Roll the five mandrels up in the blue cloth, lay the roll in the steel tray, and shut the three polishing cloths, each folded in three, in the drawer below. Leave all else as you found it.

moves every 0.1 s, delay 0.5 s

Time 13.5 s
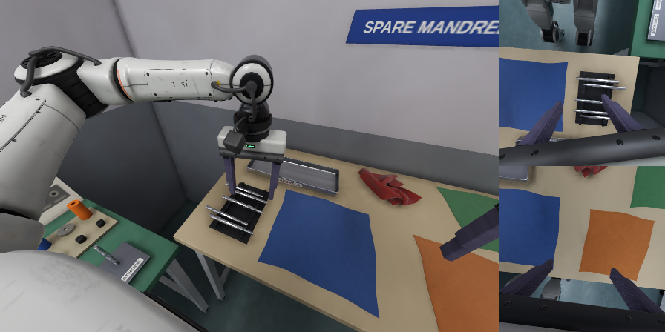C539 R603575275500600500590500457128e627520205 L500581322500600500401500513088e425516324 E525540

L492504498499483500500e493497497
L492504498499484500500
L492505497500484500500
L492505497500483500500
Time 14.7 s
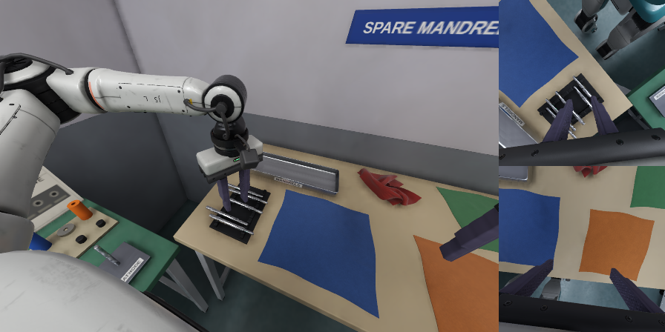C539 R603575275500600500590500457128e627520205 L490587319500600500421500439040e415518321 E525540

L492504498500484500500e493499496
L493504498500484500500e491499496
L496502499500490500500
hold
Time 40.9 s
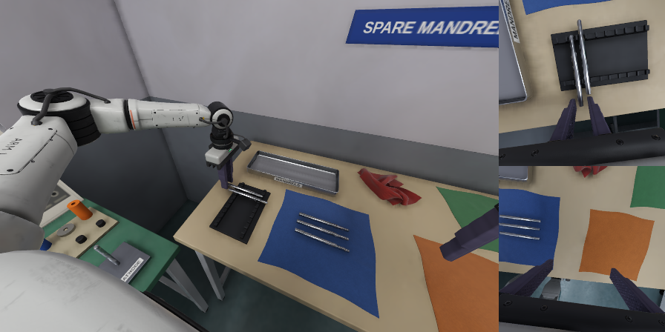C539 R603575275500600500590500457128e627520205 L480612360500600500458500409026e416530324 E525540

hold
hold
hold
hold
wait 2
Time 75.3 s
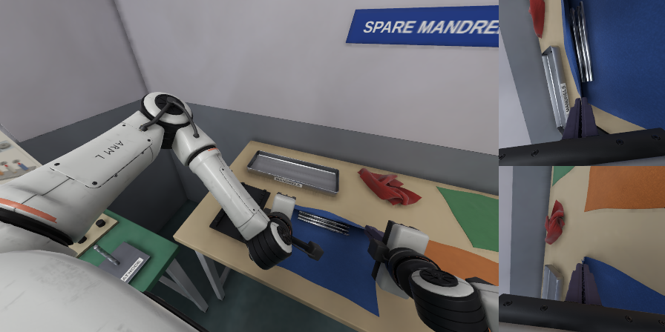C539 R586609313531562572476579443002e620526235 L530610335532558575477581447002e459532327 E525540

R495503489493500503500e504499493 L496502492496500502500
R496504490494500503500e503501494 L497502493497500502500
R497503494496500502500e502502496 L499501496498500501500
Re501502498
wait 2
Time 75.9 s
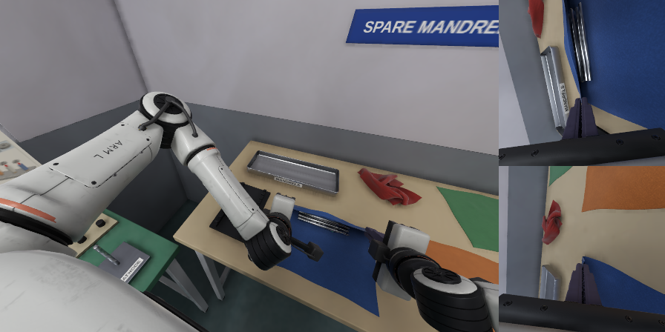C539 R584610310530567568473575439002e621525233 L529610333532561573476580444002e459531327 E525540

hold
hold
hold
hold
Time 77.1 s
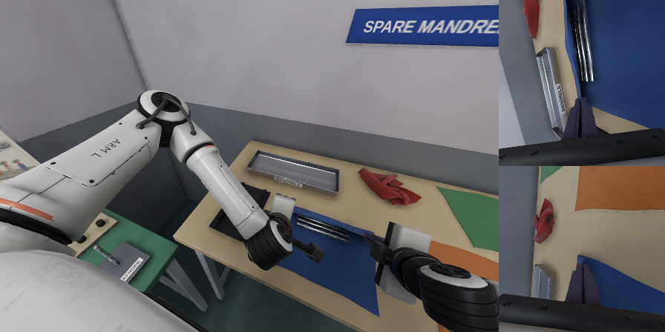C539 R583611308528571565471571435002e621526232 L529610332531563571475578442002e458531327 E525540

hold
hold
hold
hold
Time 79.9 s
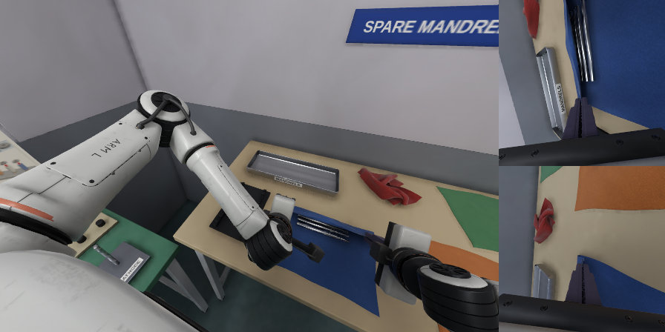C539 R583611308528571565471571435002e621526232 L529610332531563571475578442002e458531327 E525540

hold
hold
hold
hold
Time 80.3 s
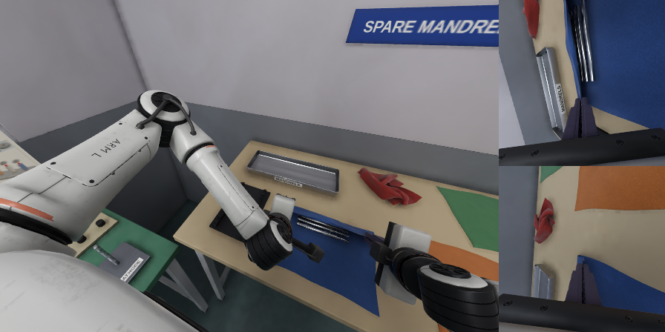C539 R583611308528571565471571435002e621526232 L529610332531563571475578442002e458531327 E525540

R500503498 L499504498
R499505496e502509498 L498507496
R499504497 L498505497
hold
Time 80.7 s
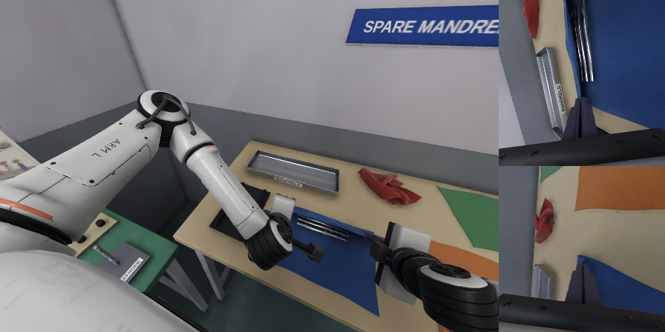C539 R583611308528571565471571435002e621526232 L529610332531563571475578442002e458531327 E525540

hold
hold
hold
R500500500500499499512 L500500500500500499512
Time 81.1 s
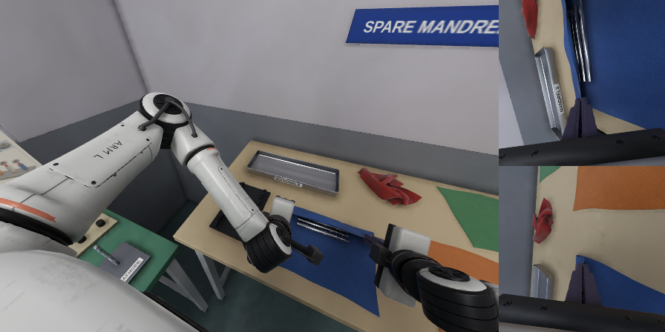C539 R583612307528571565471571435002e622528231 L528612331531563571475578442002e459533327 E525540

hold
R500500500500500500500
hold
hold
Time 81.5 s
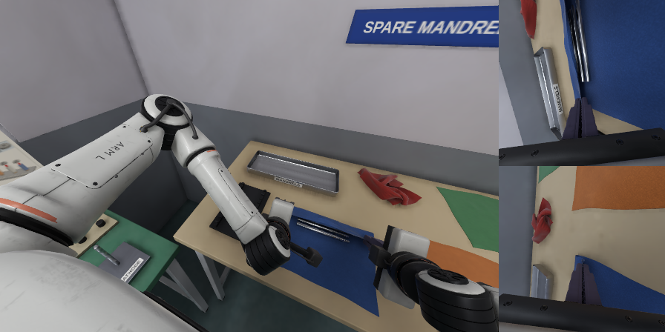C539 R583612307528571565471571435002e622528231 L528613331531563571475578442002e459533327 E525540

hold
hold
hold
hold
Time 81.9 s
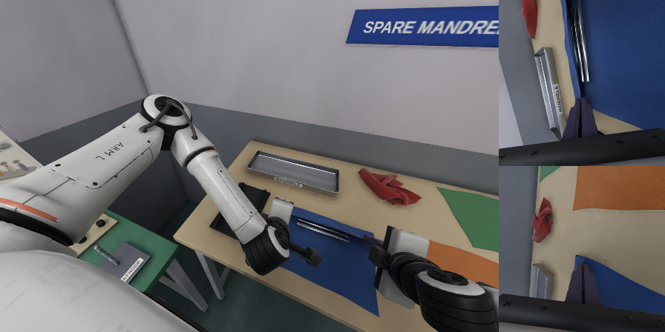C539 R583612307528570565472571435014e622528231 L528613331532563571475578442014e459533327 E525540

R497496493499500501500 L498496494498500502500
R495491486497500502500 L495491487496500503500
R494486485493500503500 L494486485492500504500
R495484487490501504500 L495483487488500505500
R496488493493500503500 L497489493491500503500
L499497497497500501500
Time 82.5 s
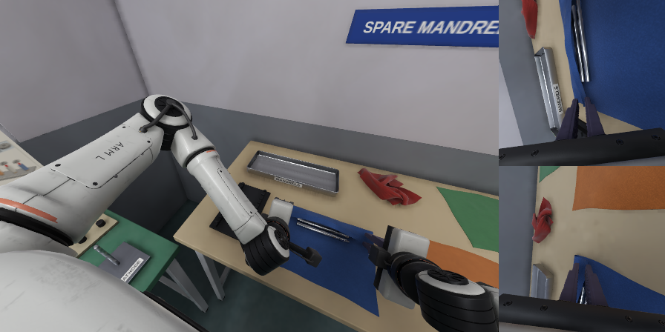C540 R583612306528571565472570435014e622528231 L528612330531564571474577441014e459533327 E525540

R500500500 L500500500
hold
R500500499499500500510 L501499501499500501500
R499499492495500502500 L505497503495500502500
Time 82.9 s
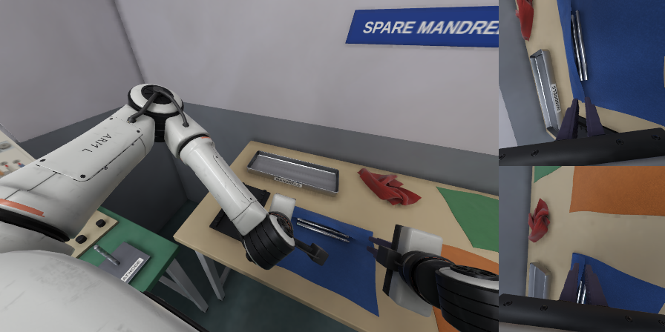C539 R581606301525578557469562428014e623521227 L526606325527574562470568433014e454526327 E525540

R498498485490500504500 L511494506491500504500
R497498482488500505500e499485492 L514493507489500505500
R497498482488501505500 L514492507488500505500
R497498481488501505500 L513492507488500505500
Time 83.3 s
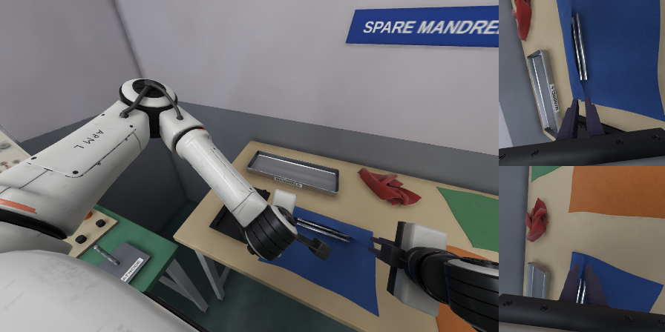C539 R580606300524579556469561428014e623521227 L525606325526575561470567432014e454526327 E525540

R497498481488500505500 L514492506488500505500
R498497481488500505500 L520496505488500505500
R497497482488500505500 L525501505487500505500
R495499483488500505500 L526503505486500505500
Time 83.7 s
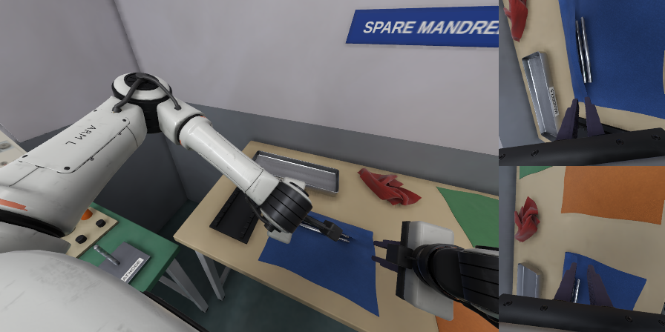C539 R579605294519587544465548420024e622516223 L530603327521584550466555423014e453523327 E525540

R494502483489500505500 L526502506486500505500
R493503483489500505500 L526501506487500506500
R493502483489500504500 L527503505487500506500
R493502484490500504500 L529510503489500504500
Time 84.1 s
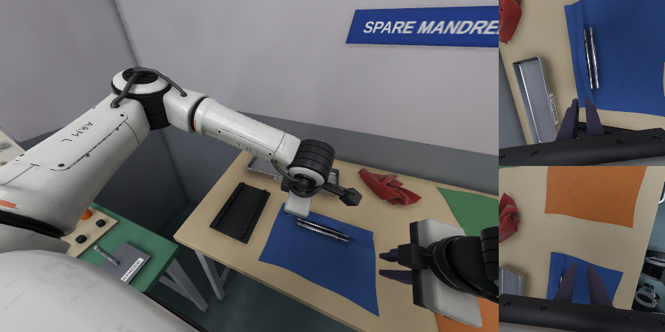C539 R578603285511596526461528412024e623514220 L540601330513594531462533414014e459523326 E525540

R493502485491500504500e499497502 L529518502491500503500
R496501490494500503500e499497501 L520521501495500502500
Re500499500 L509520500
L501514499
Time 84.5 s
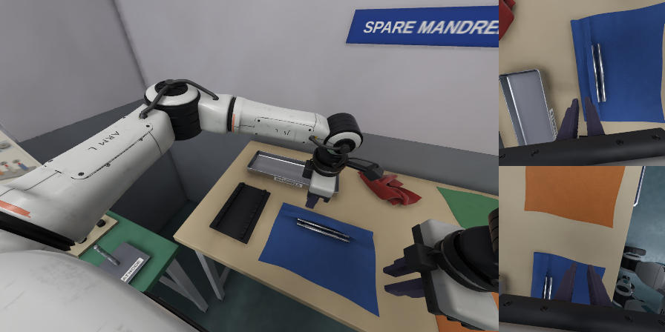C539 R575604277504600509460510409024e623514221 L551602332503600509460510409014e474528322 E525540

L498507497
L498503497
hold
hold
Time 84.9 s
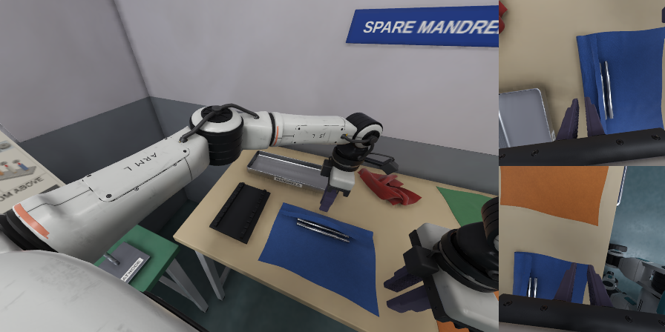C539 R573605273500600500460500408024e622513221 L560611331500600500460499409014e487536314 E525540

L498500495
L496500490
L495500488
L495500488
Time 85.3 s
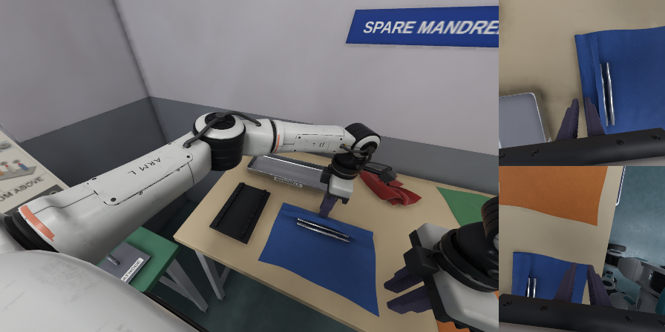C539 R573605273500600500460500408024e622513221 L560613330500600501460501408014e486536315 E525540

L495500488
L494500488
L494500488499500500500
L495500488
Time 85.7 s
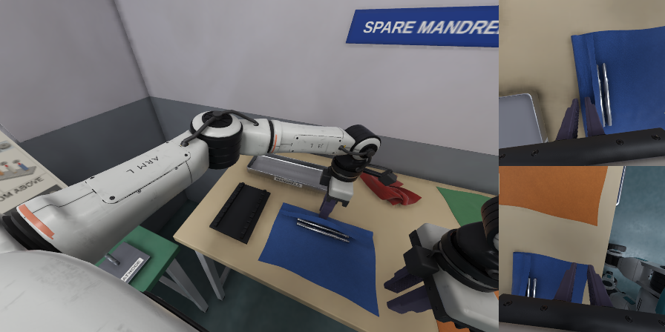C539 R573605273500600500460500408024e622513221 L558613327500600501460501408014e484536317 E525540

L495500488
L495500487
L495500487
L495500489
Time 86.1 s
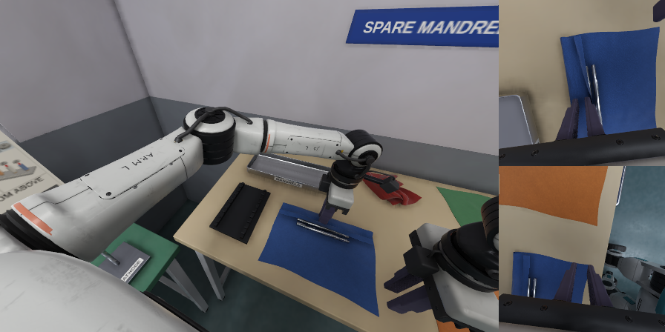C539 R573605273500600500460500408024e622513221 L556613322500600501460501408014e481535319 E525540

L497500493
hold
L500500500
hold
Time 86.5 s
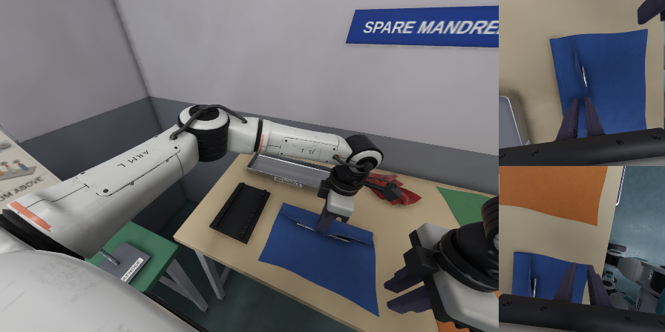C539 R573605273500600500460500408024e622513221 L554613316500600500460500408014e479534320 E525540

R500500501500500500490 L499500499
R501500503 L498500495
R502500506 L496498492
R503500507 L494489496
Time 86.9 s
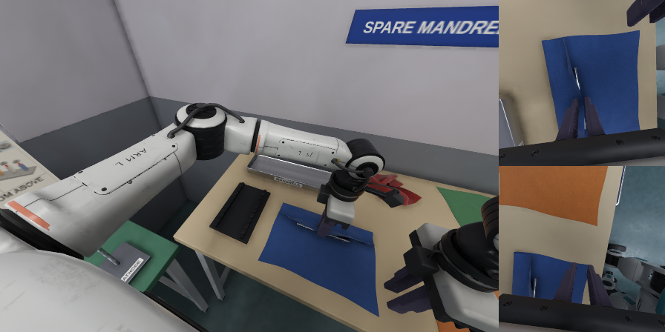C539 R573605273500600500460500408024e622513221 L553613314500600500460500408014e478534320 E525540

R504500510 L491481505
R508500525 L484485518e484489507
R512500542 L479493528e480491508
R515500550 L477497532e479496508
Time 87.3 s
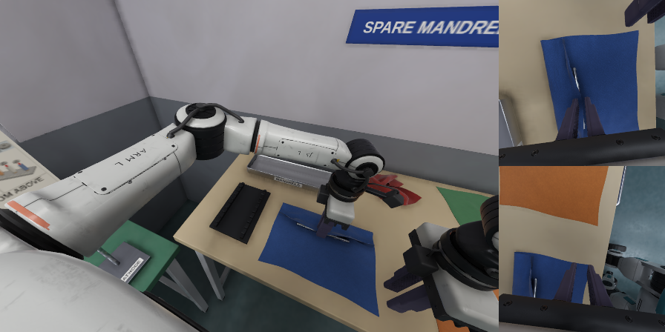C539 R574605274500600500460500408014e622513222 L552612312500600500460500408014e478534320 E525540

R516500551 L477496533e477501508
R516499550 L477495532e478500507
R514501549 L478499531500499501500
R508510543 L487508528
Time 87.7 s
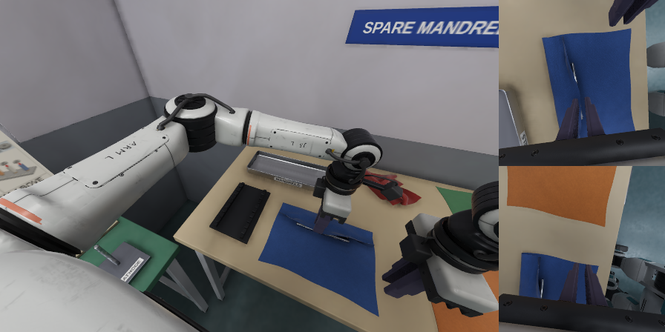C539 R576605283500600500460500408014e620514229 L546607317500600500460500408014e471530324 E525540

R503519532 L496518522
R500520516 L499520511
R499516503 L499516501
R497509493 L497509493
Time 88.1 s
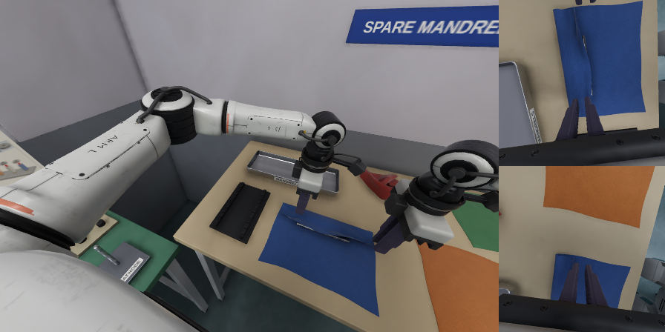C539 R583605305500600499460499408014e614517242 L536605331500600500460500408014e461529326 E525540

R496505488500500500500 L495505488
R495503487 L494503487
R494503487 L495503487
R494503487 L495503487
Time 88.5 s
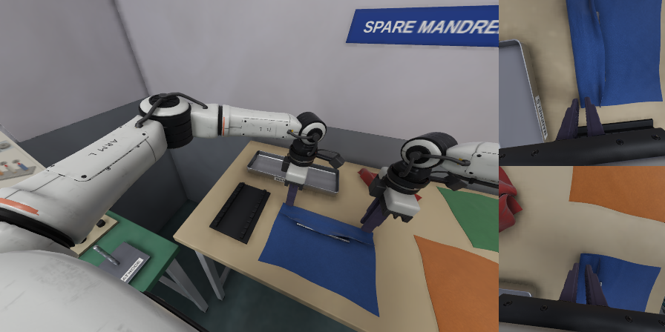C540 R584612316500600499460499408014e610522249 L534612339499600499461499408014e461533326 E525540

R495503487 L494503487
R495502487 L494502487
R494502487e503495494 L495502487
R494502486 L494502486
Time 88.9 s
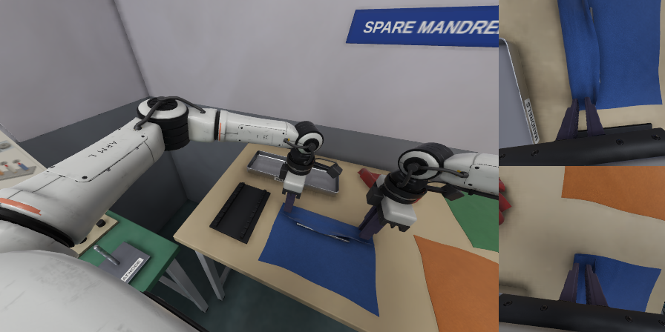C539 R582614311500600500460500408014e612522246 L532614334500600500461500408014e458534327 E525540

R494501484 L493501485
R493500484 L494500485
R493499484 L493499483
R491491478 L490491478
